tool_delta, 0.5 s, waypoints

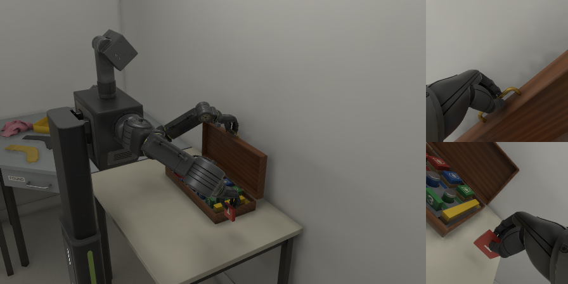R 77 901 1333, 10 99 8, 77 -13 62, 9, tips 13 30 103, 18 52 105, 4 52 104, -11 50 102, -23 50 92. L 111 758 1738, 32 92 20, -79 38 -48, 1, tips 13 -33 104, 17 -47 105, 3 -47 105, -11 -48 102, -23 -45 92. Base. Camera 1048, 1 42 91, 100 -2 0

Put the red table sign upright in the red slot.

R500499500500500502491t500514495i500491497m500496498r500499500l500500500 L500480509497501500499t501490496i500502499m500502499r500502499l500502499 B500500500
